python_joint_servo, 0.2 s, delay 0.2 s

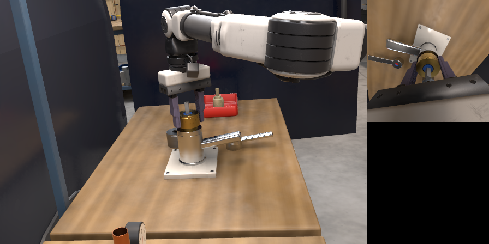R joints -40 97 87 98 -97 -92 -3, 755 -80 118, 0 0 -100, 81 58 0, 51. Torso joints 656. Base. Camera 598 829 431, 17 -93 -33, -98 -15 -10
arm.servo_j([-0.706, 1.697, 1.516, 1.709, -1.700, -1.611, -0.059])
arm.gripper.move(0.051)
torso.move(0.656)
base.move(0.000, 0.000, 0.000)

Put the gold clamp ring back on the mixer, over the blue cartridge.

arm.servo_j([-0.696, 1.665, 1.499, 1.695, -1.677, -1.635, 0.846])
arm.gripper.move(0.036)
